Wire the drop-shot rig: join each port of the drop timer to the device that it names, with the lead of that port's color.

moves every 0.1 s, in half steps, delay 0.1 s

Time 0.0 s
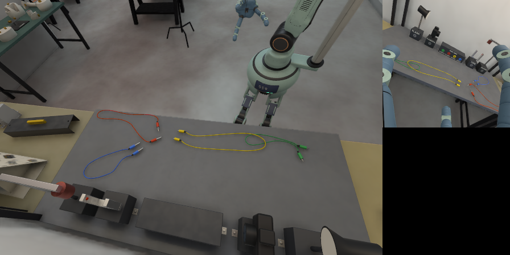C557 R550598441483516403402503517142t500418647i571541647m429541647e619547452

hold
B501499500
B503496502
B506493504
B510489505
B514485507
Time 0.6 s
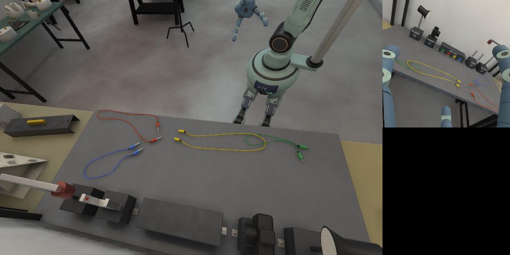C557 R548598440484516403401502517142t500418647i571541647m429541647e617547451

B517482509
B519479510
B521476511
B524472513
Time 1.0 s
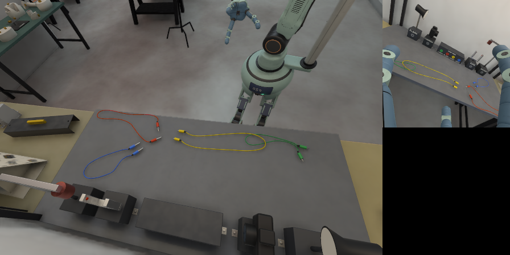C557 R539598436486516402401503514142t500418647i571541647m429541647e608547449

B527470514
B529469515
B530467516
B532465516
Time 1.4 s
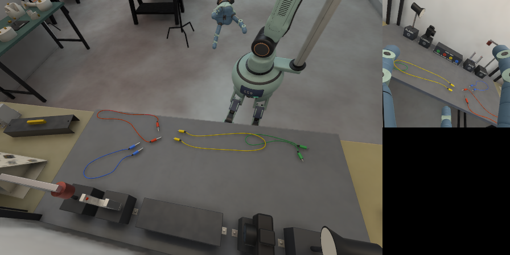C557 R523598428491516402401503510142t500418647i571541647m429541647e592547444

B533464517
B533463518
B534462518
B535462518
